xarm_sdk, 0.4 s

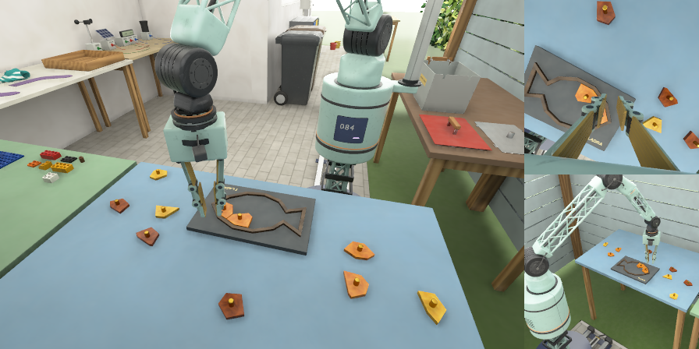R 770 -356 84, -1 1 -100, 35 -94 -1, 28. Base. Camera 1227 -91 546, -79 -22 -58, -26 97 -1
arm.set_servo_cartesian([770.3, -356.4, 83.8, -179.4, 0.4, 20.5])
arm.set_gripper_position(135)
base.move(0.0, 0.0, 0.0)

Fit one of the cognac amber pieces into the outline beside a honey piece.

arm.set_servo_cartesian([824.8, -463.3, 76.1, -180.0, 0.2, -6.2])
base.move(-0.2, 0.1, 0.0)
